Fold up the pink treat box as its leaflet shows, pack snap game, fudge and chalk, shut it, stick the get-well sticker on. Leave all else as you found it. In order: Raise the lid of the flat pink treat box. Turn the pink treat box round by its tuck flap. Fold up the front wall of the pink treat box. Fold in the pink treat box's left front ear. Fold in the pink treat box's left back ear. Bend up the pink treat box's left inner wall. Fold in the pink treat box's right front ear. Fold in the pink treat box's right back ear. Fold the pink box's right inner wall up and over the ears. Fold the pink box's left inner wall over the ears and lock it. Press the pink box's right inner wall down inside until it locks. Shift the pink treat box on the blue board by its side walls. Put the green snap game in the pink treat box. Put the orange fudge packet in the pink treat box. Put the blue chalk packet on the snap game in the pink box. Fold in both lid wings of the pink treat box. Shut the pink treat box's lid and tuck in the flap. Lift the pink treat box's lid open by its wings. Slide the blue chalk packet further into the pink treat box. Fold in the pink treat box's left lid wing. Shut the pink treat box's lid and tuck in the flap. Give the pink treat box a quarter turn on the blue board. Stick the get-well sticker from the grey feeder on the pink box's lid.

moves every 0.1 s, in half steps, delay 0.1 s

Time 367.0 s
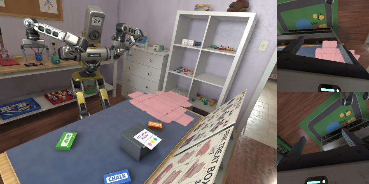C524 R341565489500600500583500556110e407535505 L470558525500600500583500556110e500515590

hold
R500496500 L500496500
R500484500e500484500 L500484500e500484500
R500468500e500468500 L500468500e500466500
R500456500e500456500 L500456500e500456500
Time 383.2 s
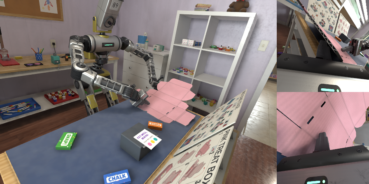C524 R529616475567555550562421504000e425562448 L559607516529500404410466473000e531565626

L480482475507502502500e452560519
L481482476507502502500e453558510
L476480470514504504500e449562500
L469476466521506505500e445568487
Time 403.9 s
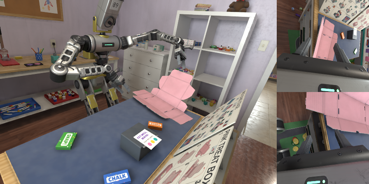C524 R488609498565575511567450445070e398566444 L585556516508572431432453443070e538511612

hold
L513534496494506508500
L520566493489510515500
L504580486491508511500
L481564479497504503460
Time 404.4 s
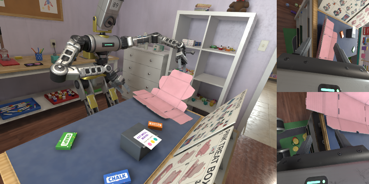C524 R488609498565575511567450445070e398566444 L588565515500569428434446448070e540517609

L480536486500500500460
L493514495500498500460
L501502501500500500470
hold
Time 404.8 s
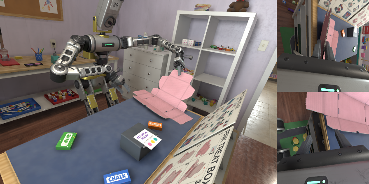C524 R488609498565575511567450445070e398566444 L584572513499569427433446449002e541521608

hold
L496500504
L476500530
L457498557
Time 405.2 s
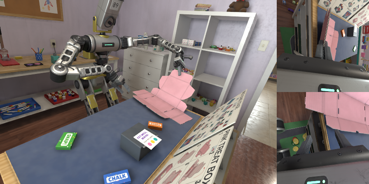C524 R488609498565575511567450445070e398566444 L584572514499569428433446449002e541521609

L448496562501508499500
L452494548503516495500
L464492514508532488500e496508514
L479488479511544482500e513504464
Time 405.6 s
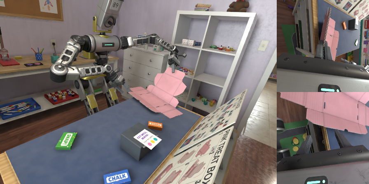C524 R488609498565575511567450445070e398566444 L574571525496570429428449454002e537521623

L493488447510550481500e521494425
L497488430507550478500
L491488427504552478500
L487488428503550476500
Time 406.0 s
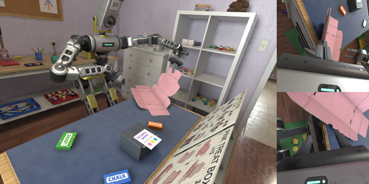C524 R488609498565575511567450445070e398566444 L572568514482576438409464482002e540520610

L480490432500550476500
L475490436498550477500
L471492443496550477500
L465492448493550477500
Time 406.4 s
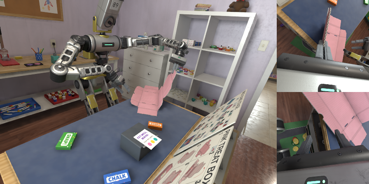C524 R488609498565575511567450445070e398566444 L567566500473580447404480518002e541521590

L459492454491550478500
L454492458490550480500
L446494457490544482500
L436496455489534485500e492490473
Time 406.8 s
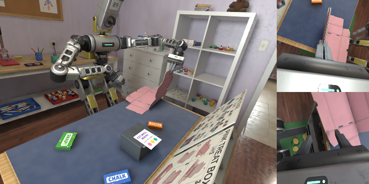C524 R488609498565575511567450445070e398566444 L557564490467582453416496553002e539521579

L429500451493520493500
L435502451497506497500
L458502468
L484502488
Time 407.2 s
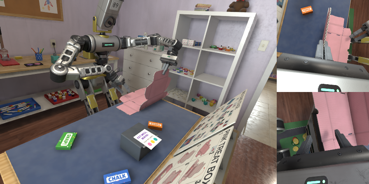C524 R488609498565575511567450445070e398566444 L543564480465582455423503564002e537519573

hold
hold
L501502499500500500540
L501502499500498500540
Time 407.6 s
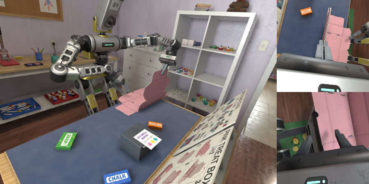C524 R488609498565575511567450445070e398566444 L543564480465582455423503564002e537519572

L503502500500498500540
L501500501500500500515
L501498501
hold
